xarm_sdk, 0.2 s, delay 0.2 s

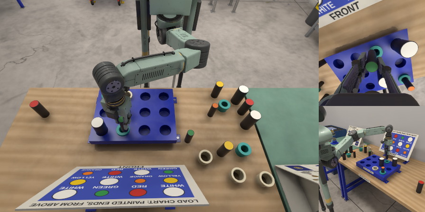R 761 -202 168, 1 0 -100, -33 -94 -1, 29. Base. Camera 1078 -81 770, -54 3 -84, 2 100 3
arm.set_servo_cartesian([761.0, -202.4, 168.3, -179.7, -0.4, -19.5])
arm.set_gripper_position(202)
base.move(0.0, 0.0, 0.0)

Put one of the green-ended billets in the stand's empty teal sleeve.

arm.set_servo_cartesian([749.8, -214.7, 161.5, -180.1, -0.2, -19.6])
arm.set_gripper_position(137)
